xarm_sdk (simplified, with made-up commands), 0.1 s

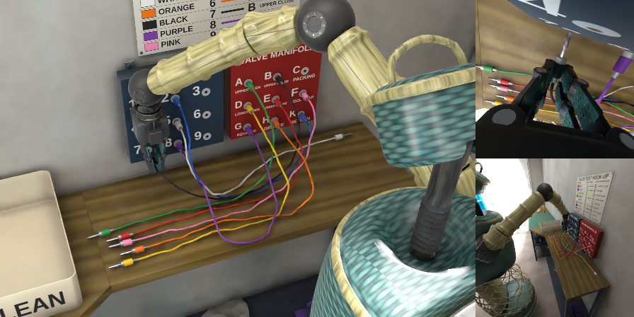R 820 125 937, 0 -1 -100, -16 -99 1, 14. Base. Camera -369 601 2007, 65 -40 -64, -52 -86 1
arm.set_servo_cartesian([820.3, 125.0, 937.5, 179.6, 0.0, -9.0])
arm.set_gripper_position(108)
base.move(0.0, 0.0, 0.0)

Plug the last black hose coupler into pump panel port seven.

arm.set_servo_cartesian([827.5, 124.1, 937.2, 179.6, 0.0, -9.1])
arm.set_gripper_position(0)
